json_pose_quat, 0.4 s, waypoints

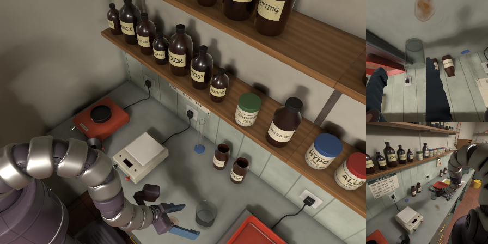R 487 -421 1035, 68 -17 -71, 24 97 1, 115. Camera 199 -698 2160, 44 42 -79, 69 -72 0
{"arm": {"position": [0.487, -0.421, 1.035], "rotation": [0.378, 0.113, 0.918, -0.044], "gripper": 0.115}}

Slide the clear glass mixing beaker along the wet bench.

{"arm": {"position": [0.483, -0.419, 1.019], "rotation": [0.372, 0.118, 0.919, -0.046]}}
